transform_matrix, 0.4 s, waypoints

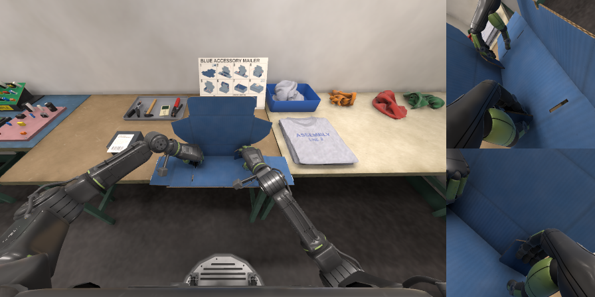R 516 -89 41, 49 13 -86, 84 22 50, 36, tips 15 21 125, 21 72 125, 4 73 125, -12 73 122, -27 75 109. L 514 124 18, 27 2 -96, -10 99 -1, 0, tips 15 -39 123, 20 -51 124, 5 -51 125, -12 -51 121, -28 -51 109. Base. Head 0 48. Camera 98 0 582, 67 0 -74, 0 -100 0
right matrix: -0.253 0.835 0.488 0.516 0.967 0.220 0.125 -0.089 -0.003 0.504 -0.864 0.041; gripper: 0.036; thumb: 0.015 0.021 0.125; index: 0.021 0.072 0.125; middle: 0.004 0.073 0.125; ring: -0.012 0.073 0.122; little: -0.027 0.075 0.109
left matrix: -0.959 -0.102 0.266 0.514 -0.101 0.995 0.017 0.124 -0.266 -0.010 -0.964 0.018; gripper: 0.000; thumb: 0.015 -0.039 0.123; index: 0.020 -0.051 0.124; middle: 0.005 -0.051 0.125; ring: -0.012 -0.051 0.121; little: -0.028 -0.051 0.109
base: 0.000 0.000 0.000
head: -0.002 0.836

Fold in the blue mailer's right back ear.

right matrix: -0.391 0.867 0.309 0.498 0.920 0.373 0.119 -0.119 -0.012 0.330 -0.944 0.086; gripper: 0.037
left matrix: -0.961 -0.108 0.254 0.514 -0.105 0.994 0.027 0.127 -0.256 -0.001 -0.967 0.005; thumb: 0.018 -0.066 0.110; index: 0.020 -0.040 0.119; middle: 0.005 -0.042 0.121; ring: -0.012 -0.048 0.120; little: -0.027 -0.049 0.108
